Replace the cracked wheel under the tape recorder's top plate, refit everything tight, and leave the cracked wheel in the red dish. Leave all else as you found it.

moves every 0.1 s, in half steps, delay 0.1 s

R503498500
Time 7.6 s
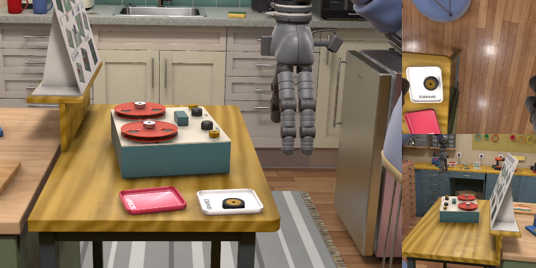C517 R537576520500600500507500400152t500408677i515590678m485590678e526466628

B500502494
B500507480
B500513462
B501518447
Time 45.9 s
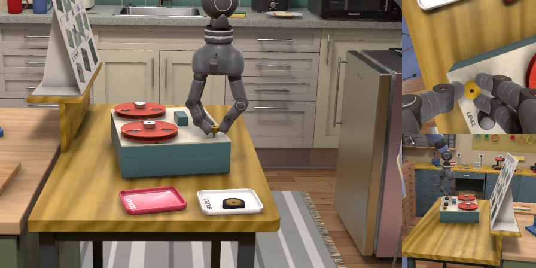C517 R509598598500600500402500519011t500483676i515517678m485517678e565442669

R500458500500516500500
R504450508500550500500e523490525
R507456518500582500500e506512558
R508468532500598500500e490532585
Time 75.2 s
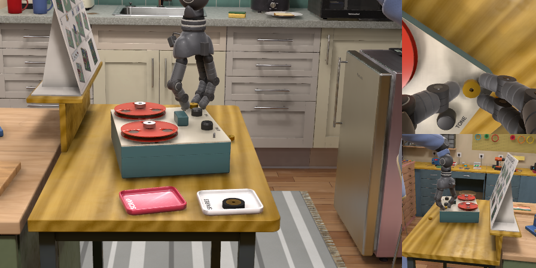C517 R495600657500600500580500560023t500477676i515522678m485522678e566481734

R500498500500598500500e495516509
R502498501500598500500
R502496501500598500500
R503498500500598500500e495520509
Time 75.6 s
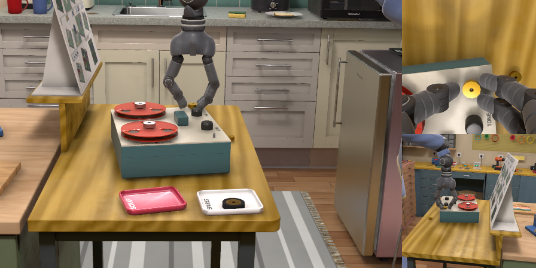C517 R495600658500600499600500494023t500477676i515522678m485522678e566483736

R503498500501598498500
R504496498501598498500
R504498498502598501500e495520509
R503498500502600501500
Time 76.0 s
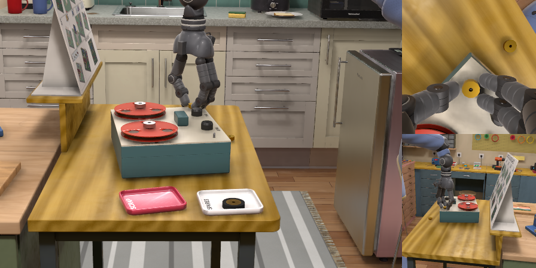C517 R496600658500600499571500430023t500477676i515522678m485522678e565487738

R504496498500600500500e497516508
R504498498500598500500
R504498498500598500500
R504498498500598500500e497518508
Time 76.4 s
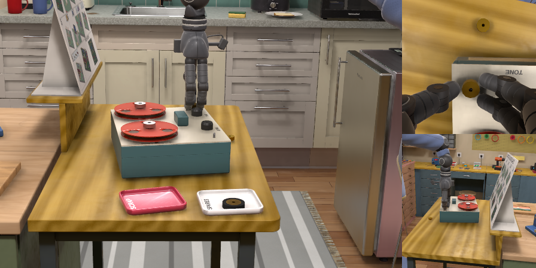C517 R496600658500600500507500400023t500477676i515522678m485522678e565489739

R502496497500598500500
R504498495500598500500e496514505
R504498495500598500500e498510503
R504498495500596500500e502488494
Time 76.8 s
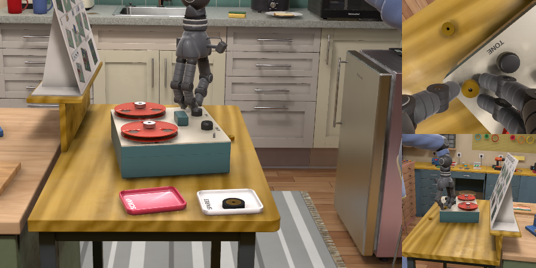C517 R496600658500600500441500420023t500477676i515522678m485522678e564492741

R504498495500596500500e502486494
R504498495500596500500
R502500497500574500500
R501498498500536500500
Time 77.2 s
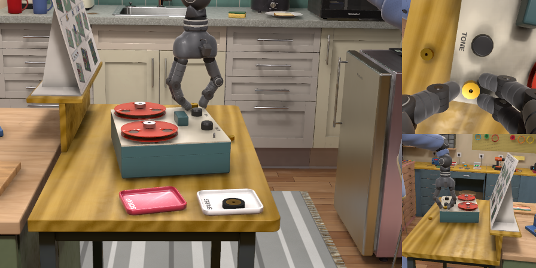C517 R497600658500600500403500477023t500477676i515522678m485522678e564491740

hold
hold
R502498497i500499500e501498498
R502498497500496500500t500504500i500495500m500495500e504488495
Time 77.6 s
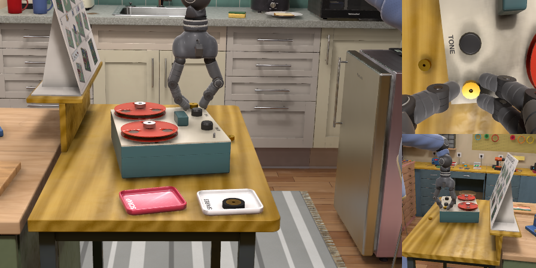C517 R497600658500600500400500493023t500477676i515522678m485522678e564492740

R501498498500494500500e506482492
R501496498502492501500i500495500e506480492
R501496498502486501500t500504500i500495500m500495500e506482492
R501496498500456500500t500499500i500495500m500499500
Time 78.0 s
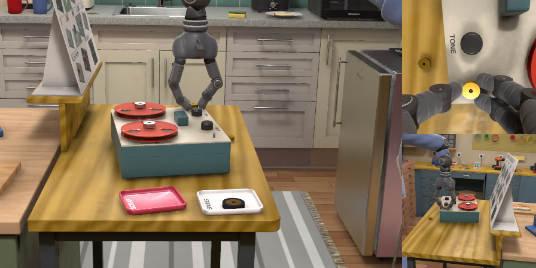C517 R497600658500600500401500489016t500480676i515518678m485518678e565488738

R501498498500422500500t500501499i500499499m500499499e507488498
R502498501500406500500t500504498i500497498m500497498
R503498500500402500500t500508497i500495497m500495498e505486494
R500496500500400500500t500508497m500494498
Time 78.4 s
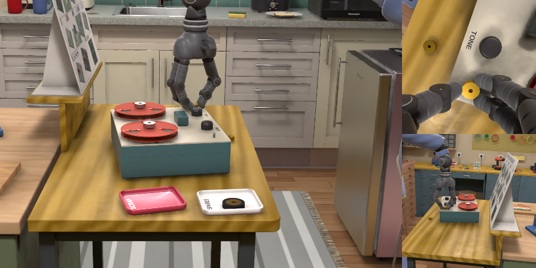C517 R497600658500600500416500445014t500480676i515517678m485517678e566484737

R500496500500400500500i500494498e505484491
R500496497500404500500t500507498
R500496497500406500500
R500496497500408500500
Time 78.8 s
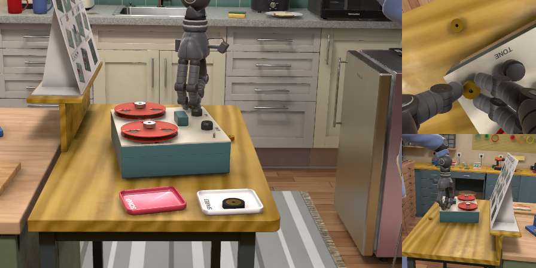C517 R496600658500600500472500404012t500481676i515516678m485516677e567481735

R500496497500406500500
R498496496500404500500
R498496496500402500500
R498496496500400500500e502488491
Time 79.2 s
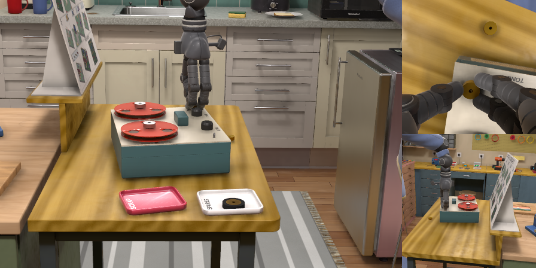C517 R496600658500600500539500408012t500481676i515516678m485516677e567479734

R501496496500400500500
R501496496500402500500e504482488
R501498496500402500500
R500496493499400502500e503482487
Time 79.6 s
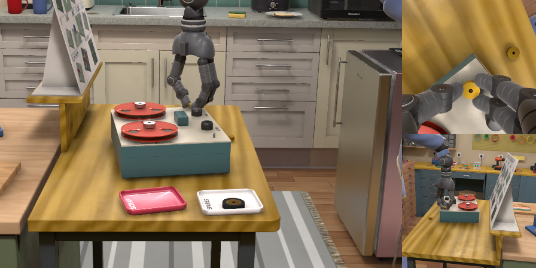C517 R496600658500600500590500457012t500481676i515516678m485516677e568476732

R502496494499400502500
R502496494500400500500
R501498496500398500500e502482484
R502498494500396500500
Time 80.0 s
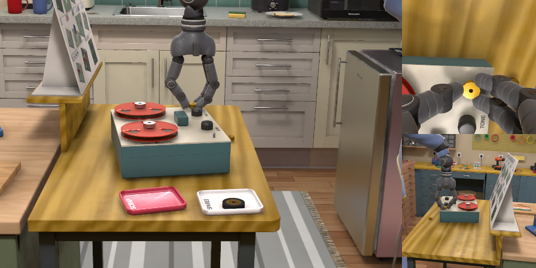C517 R495600657500600500596500527012t500481676i515516678m485516677e569472729

R504496495500396500500e507480485
R505496496500396500500
R505498496500398500500e507480485
R505498496500398500500
